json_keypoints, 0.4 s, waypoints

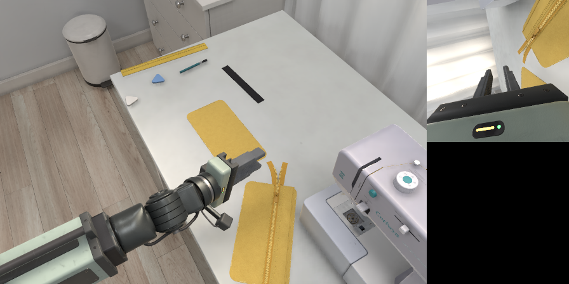R 112 -763 116, 23 -93 -30, -7 29 -96, 28. Camera -279 -494 805, 56 -24 -79, -47 -88 -6
{"arm": {"points": [85.0, -651.4, 151.5, 113.8, -769.6, 138.8, 110.2, -755.9, 93.2]}}

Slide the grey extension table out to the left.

{"arm": {"points": [2.4, -684.1, 159.1, 11.5, -806.0, 154.5, 10.9, -795.0, 108.0]}}
